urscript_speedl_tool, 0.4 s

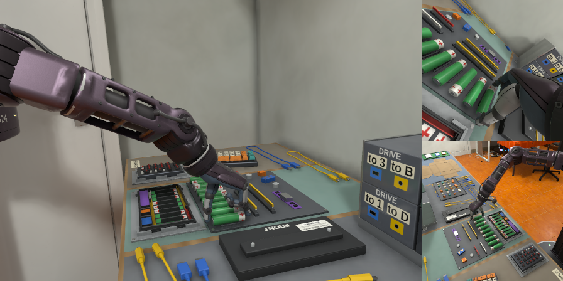R 21 270 549, 0 100 0, 97 0 25, 49, tips 13 -4 104, 13 79 107, 5 37 63, -8 34 56, -18 32 50. Base. Camera 290, -1 22 98, 100 5 0

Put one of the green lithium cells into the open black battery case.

speedl(in_tool([0.000, 0.000, 0.000, 0.00, 0.00, 0.00]), a=5)
rq_move(119)
set_thumb([0.000, 0.015, 0.000])
set_index([0.000, -0.005, 0.000])
set_middle([0.000, 0.000, 0.000])
set_ring([0.000, 0.000, 0.000])
set_little([0.000, 0.000, 0.000])
set_base([0.000, 0.000, 0.000])
